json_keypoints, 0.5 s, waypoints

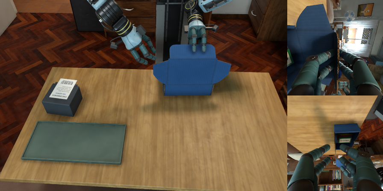R 565 -140 220, -2 57 -82, -100 1 3, 22, tips 19 -19 132, 19 19 131, -19 19 131, -19 -19 131. L 524 51 217, 97 1 -26, 26 0 97, 0, tips 19 8 131, 19 -5 129, -19 -5 129, -19 8 131. Base. Camera 1323 -124 802, -69 -4 -73, -3 100 -2
{"right": {"points": [566.5, -208.7, 318.5, 585.6, -139.9, 219.7, 543.5, -139.6, 220.9], "thumb": [18.5, -19.5, 131.5], "index": [18.6, 18.9, 131.1], "middle": [-18.6, 19.4, 131.4], "ring": [-18.6, -19.3, 131.3]}, "left": {"points": [408.3, 49.7, 247.9, 526.8, 50.6, 226.7, 521.7, 50.6, 207.4], "thumb": [18.6, 8.3, 130.6], "index": [18.6, -4.8, 129.3], "middle": [-18.6, -4.7, 129.4], "ring": [-18.6, 8.5, 131.1]}, "base": [0.0, 0.0, 0.000]}

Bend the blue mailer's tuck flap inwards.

{"right": {"points": [566.4, -208.8, 319.1, 585.8, -140.0, 220.4, 543.2, -139.4, 221.7], "thumb": [18.5, -19.6, 131.7], "index": [18.6, 19.4, 131.4], "middle": [-18.6, 19.7, 131.4], "ring": [-18.6, -19.5, 131.3]}, "left": {"points": [405.4, 47.9, 174.7, 523.0, 48.6, 200.9, 525.7, 48.6, 181.1], "thumb": [18.6, -5.6, 123.8], "index": [18.6, 12.5, 119.1], "middle": [-18.6, 13.0, 119.1], "ring": [-18.6, -11.9, 119.8]}, "base": [0.1, 0.0, 0.000]}
